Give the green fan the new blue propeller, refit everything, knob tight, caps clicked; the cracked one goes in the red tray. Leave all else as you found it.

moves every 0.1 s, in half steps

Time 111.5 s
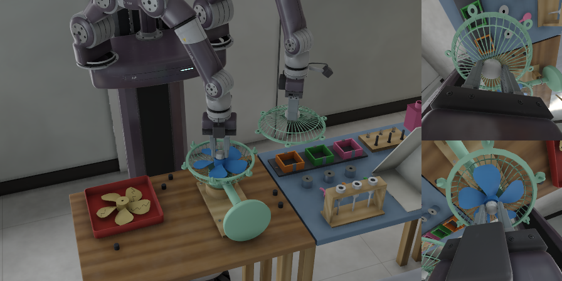C536 R498737564500600500402500518026e460626588 L553718586500600500479500402041e529601613

R498500500498600502500
R498500500498580500500
R498500500500568500500
R498500500500568500500
R498500500500568500500
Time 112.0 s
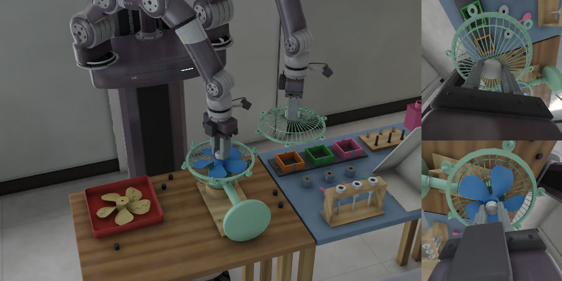C536 R499737564500600500437500578027e461627588 L553718585500600500479500402041e529601613

R498500500500568500500
R498500500500570500500
R498500500498566500500
R498498500498542500500
hold
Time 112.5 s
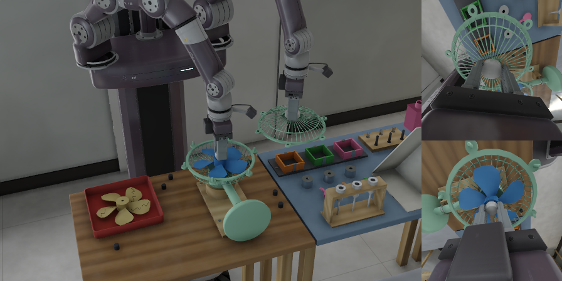C536 R499738563500600500480500598026e461627588 L553718585500600500479500402041e529601613

hold
hold
R498498500500528500500
R498498500500554500500
R498498500500564500500
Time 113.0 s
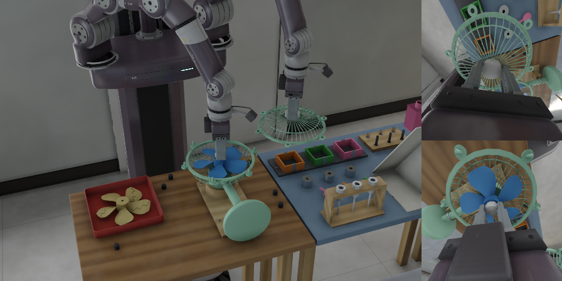C536 R499737563500600500503500600027e461627588 L553718585500600500479500402041e529601613

R498498500500560500500
R498498500500548500500
R498498500500534500500
R496498500500520500500
hold
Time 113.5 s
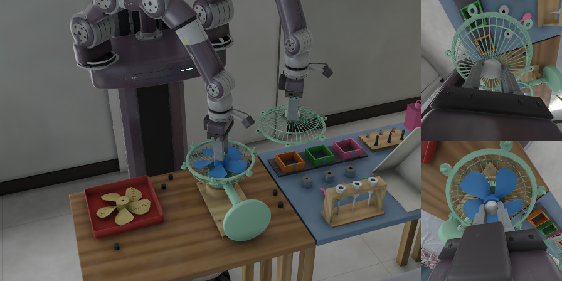C536 R499737563500600500534500594027e461627587 L553718586500600500479500402041e529601613

hold
R498498502500484500511
R498498502500462500500
R496498502500430500500
R496498504500402498500
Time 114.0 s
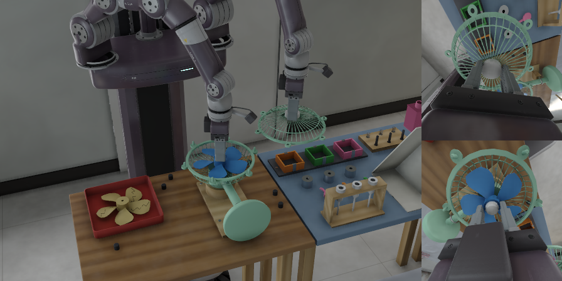C536 R499737563500600500498500600038e461627587 L553718585500600500479500402041e529601613

R498498504500390498500
R498498502500388500500
R496498502500388500500
R496498502500386500500
R496498502502386500500
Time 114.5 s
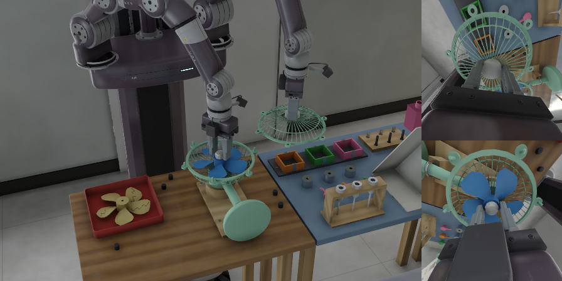C536 R498737564500600500413500549038e461627588 L553718585500600500479500402041e529601613

R496498502502392500500
R496498500500414498500
R498498500500438498500
R498498502500468500500
hold
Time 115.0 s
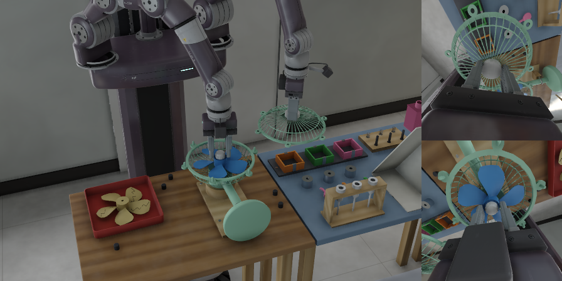C536 R498737564500600500400500493038e460626588 L553718585500600500479500402041e529601613

R498498502500498500500
hold
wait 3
R498498500500518500462
R498498500500540500500
R498498502500564500500
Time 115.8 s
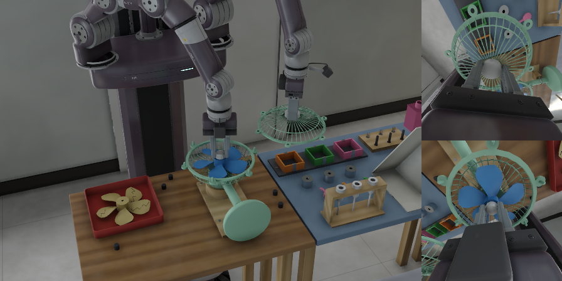C536 R498737564500600500400500506027e460627588 L553718585500600500479500402041e529601613

R498498502498580500500
R498498500498574500500
R498498500500560500500
R498498500500558500500
R498498502500562500500
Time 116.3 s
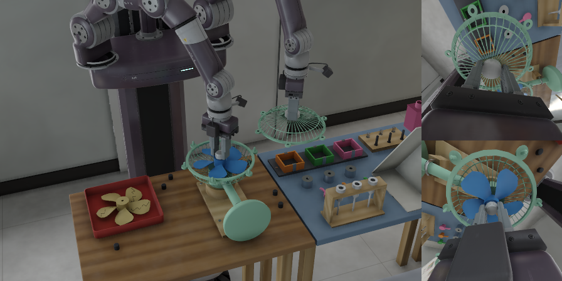C536 R498737563500600500418500557027e461627588 L553718585500600500479500402041e529601613

R500498502500566500500
R500498500500570500500
R498498500498572500500
R498498500498566500500
R498498500498542500500
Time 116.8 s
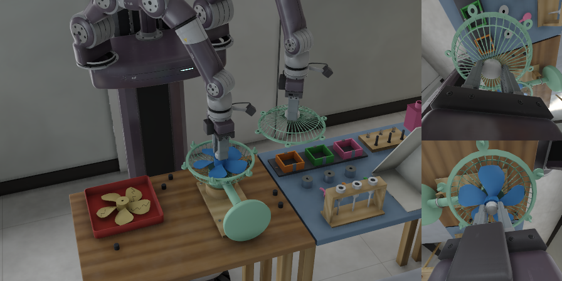C536 R499737563500600500464500593027e461627588 L553718585500600500479500402041e529601613

hold
R498498500500504498500
hold
hold
R498498500500528500500
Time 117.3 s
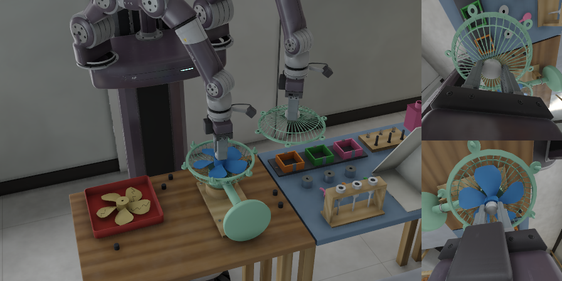C536 R499737563500600500476500597026e461627588 L553718586500600500479500402041e529601613

R498498500500556500500
R498500500500566500500
R498500500498564500500
R498498500498554500500
R498498500500540500500
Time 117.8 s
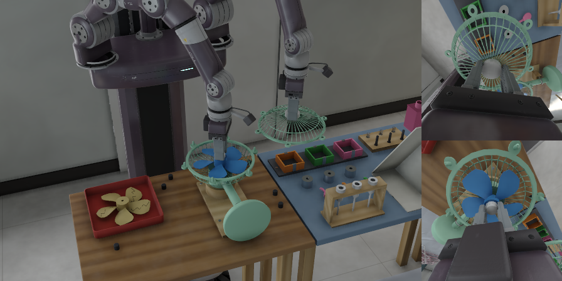C536 R499737563500600500525500597027e461627588 L553718586500600500479500402041e529601613

R498498500500522500500
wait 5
R496498500
R496498500500502500500
hold
hold
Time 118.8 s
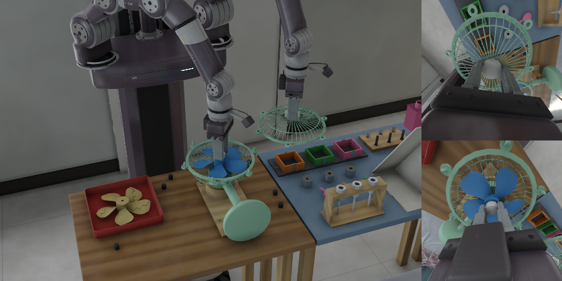C536 R499737563500600500533500594027e461627587 L553718586500600500479500402041e529601613

R496498500500484500511
R496498500500462500500
R496498502500430500500
R498498504500404500500
R498498504500390500500
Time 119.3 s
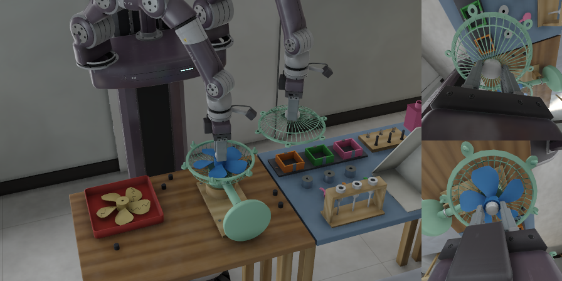C536 R499737563500600500477500597038e461627588 L553718585500600500479500402041e529601613

R496498504500388500500
R496498502502388500500
R496498502502388498500
R496498502500386498500
R496498502500390500500
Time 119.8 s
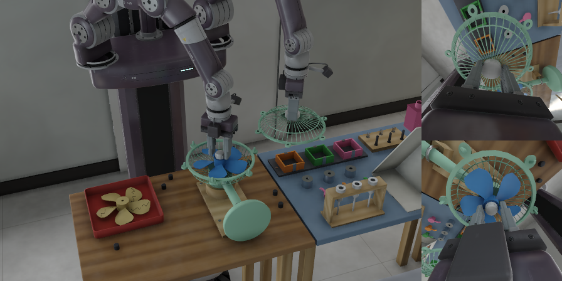C536 R498737563500600500405500531038e460626588 L553718585500600500479500402041e529601613

R496500502500412500500
R496500500500440500500
R498498500500468500500
hold
R498498502
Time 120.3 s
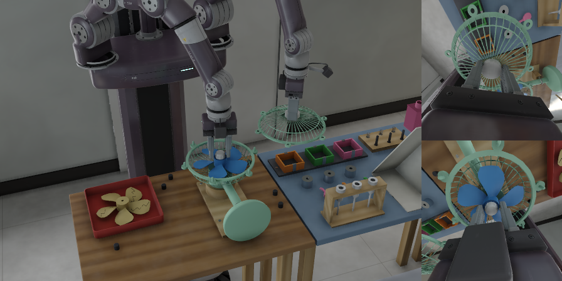C536 R498737563500600500400500493038e460626588 L553718585500600500479500402041e529601613

hold
R498498502500504500462
R498498502500518500500
R498498502500536500500
R496498500500564500500
R498498500500582500500
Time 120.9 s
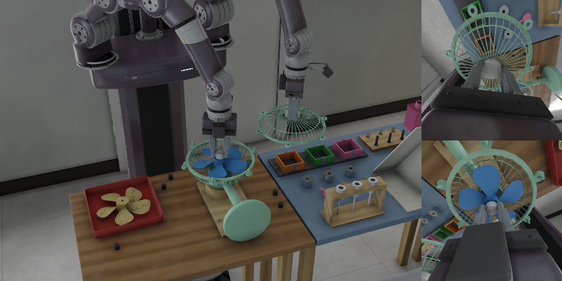C536 R498737564500600500402500518027e460626588 L553718586500600500479500402041e529601613

R498498500500576500500
R498498502500560500500
R498498502500558500500
R498498502498562500500
R498498500498568500500
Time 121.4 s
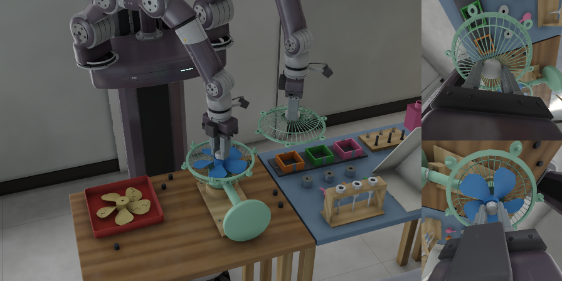C536 R498737563500600500428500570026e461627588 L553718585500600500479500402041e529601613

R498498500500570500500
R498498500500570500500
R498498500500566500500
R498498500500542500500
hold
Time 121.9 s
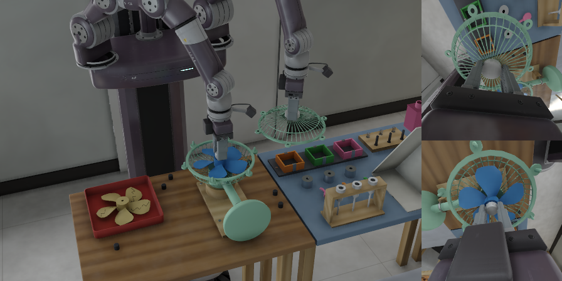C536 R498737563500600500473499596027e461627587 L553718585500600500479500402041e529601613

hold
R498498500498530500500
R498498500498556500500
R500498500498566500500
R500498500500566498500
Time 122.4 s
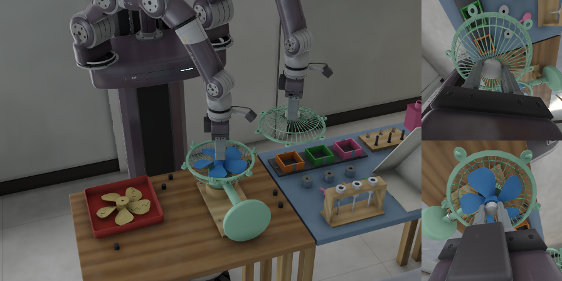C536 R499737563499600500505500600027e461627588 L553718586500600500479500402041e529601613

R498498500500554498500
R496498500500540500500
R496498500500522500500
R498498500
hold
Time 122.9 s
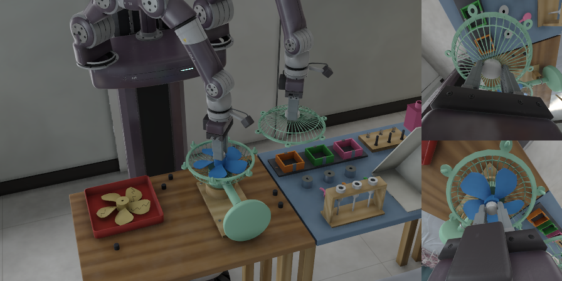C536 R499737563500600501534499594027e460627587 L553718586500600500479500402041e529601613

hold
R498498500498484500511
R498498500498462500500
R498500502500430500500
R498498504500404500500
